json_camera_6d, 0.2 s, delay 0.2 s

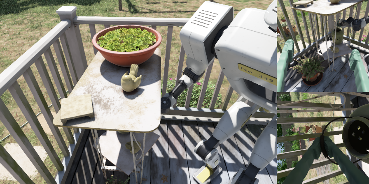R -122 68 1267, -78 3 62, 47 68 57, 0. L 254 317 500, -60 -30 74, 80 -19 57, 124. Camera 1386, -2 -77 -64
{"right": {"position": [-0.122, 0.068, 1.267], "rotation": [0.404, -0.737, 0.543, 0.470, 0.676, 0.568], "gripper": 0.000}, "left": {"position": [0.254, 0.317, 0.500], "rotation": [0.033, -0.936, -0.349, 0.797, -0.187, 0.575], "gripper": 0.124}}

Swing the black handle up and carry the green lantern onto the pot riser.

{"right": {"position": [-0.101, 0.043, 1.243], "rotation": [0.418, -0.698, 0.581, 0.434, 0.716, 0.547], "gripper": 0.000}, "left": {"position": [0.254, 0.317, 0.500], "rotation": [0.033, -0.936, -0.350, 0.797, -0.186, 0.575], "gripper": 0.124}}
